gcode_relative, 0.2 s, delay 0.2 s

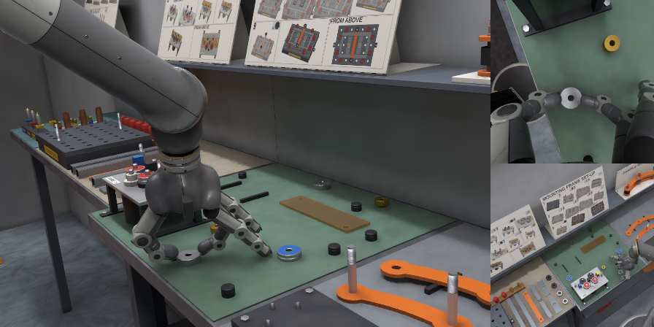R 444 -162 13, 19 22 -96, 76 -65 0, 31, tips 0 -30 158, 30 118 162, 0 24 160, -30 119 162. Base. Camera -132 -750 388, 76 60 -27, 60 -80 -9

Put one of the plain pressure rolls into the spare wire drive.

G91 G1 X-0.4 Y0.7 Z4.6 A0.0 B0.0 C0.0 S15.8
M100 (index) 0.0 -4.9 2.7
M100 (ring) 0.0 -2.8 1.1
